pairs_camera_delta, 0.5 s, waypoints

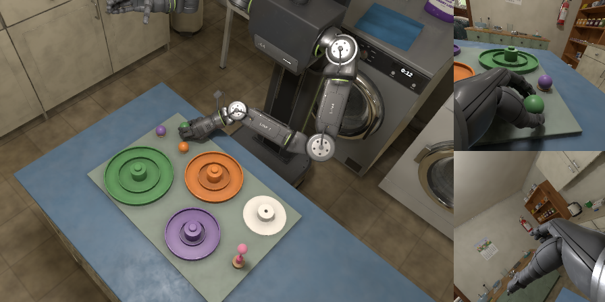R -253 -356 972, -33 75 -57, -90 -43 -4, 81, tips 13 -10 103, 18 89 104, 3 90 105, -11 90 102, -24 88 86. L -147 -83 1329, -73 2 68, 54 -60 59, 33, tips 13 -12 105, 20 -57 106, 6 -59 106, -8 -34 56, -18 -33 50. Base. Camera 1076, 8 -58 -81

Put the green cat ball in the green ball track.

R: position x=+0 y=+0 z=+0 rotation rx=+0.0 ry=-0.1 rz=+0.1 | L: position x=-9 y=+12 z=-73 rotation rx=+0.3 ry=+0.6 rz=+1.6 grip=-17 thumb thumb_x=+1 thumb_y=-11 thumb_z=-1 index index_x=-1 index_y=+5 index_z=-1 middle middle_x=+0 middle_y=+5 middle_z=-1 ring ring_x=+0 ring_y=+0 ring_z=-3 little little_x=+0 little_y=+0 little_z=-2 | base forward=+0 left=+0 turn_left=+0.0
